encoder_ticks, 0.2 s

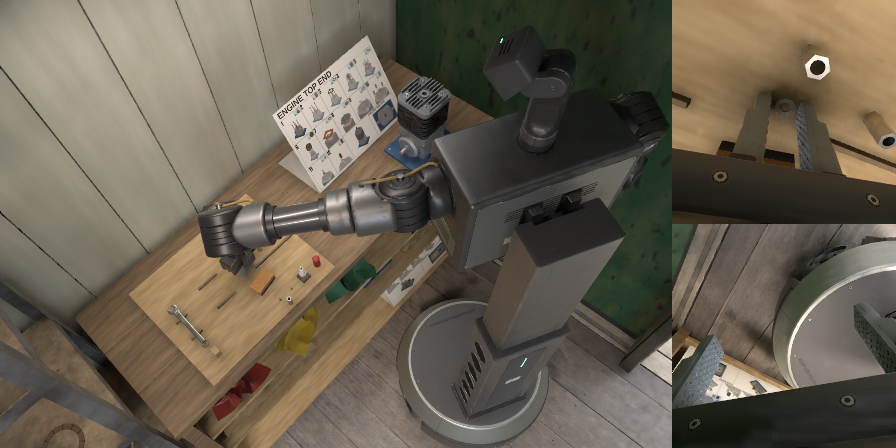R joints 17 27 -123 57 0 -25 -136, 106 -323 536, 0 0 -100, -97 26 0, 110. L joints 73 77 -122 82 -42 2 -43, 329 643 871, 0 0 -100, 64 -77 0, 23. Torso joints 891. Base. Camera -509 507 2332, 52 -9 -85, -32 -94 -9
2240,2361,648,2693,2045,1766,501,110,2879,2925,664,2984,1572,2070,1558,23,891,0,0,2048

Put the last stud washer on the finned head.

2241,2361,648,2694,2045,1764,501,110,2877,2924,664,2983,1575,2070,1558,11,891,0,0,2048
